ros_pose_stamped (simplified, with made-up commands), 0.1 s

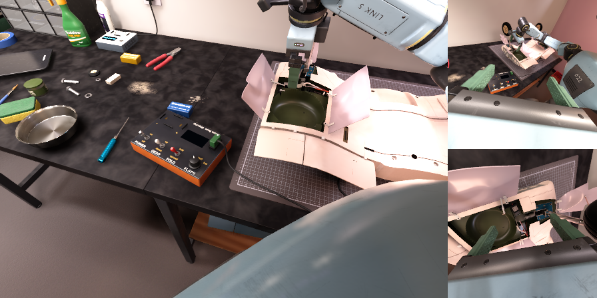R 414 -456 1041, 14 -30 -94, 59 -74 32, 110. L 440 130 1273, -15 -94 -30, -99 14 6, 110. Camera 86 -41 1323, 54 -34 -77, -53 -85 0
right_pose: {position: {x: 0.4137, y: -0.4563, z: 1.0414}, orientation: {x: 0.932, y: 0.322, z: 0.019, w: 0.165}}
right_gripper: {position: 0.1100}
left_pose: {position: {x: 0.4397, y: 0.1302, z: 1.2734}, orientation: {x: 0.542, y: -0.599, z: 0.369, w: 0.460}}
left_gripper: {position: 0.1100}

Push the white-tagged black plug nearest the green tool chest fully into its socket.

right_pose: {position: {x: 0.4125, y: -0.4562, z: 1.0389}, orientation: {x: 0.932, y: 0.322, z: 0.019, w: 0.165}}
left_pose: {position: {x: 0.4397, y: 0.1301, z: 1.2735}, orientation: {x: 0.542, y: -0.598, z: 0.369, w: 0.460}}
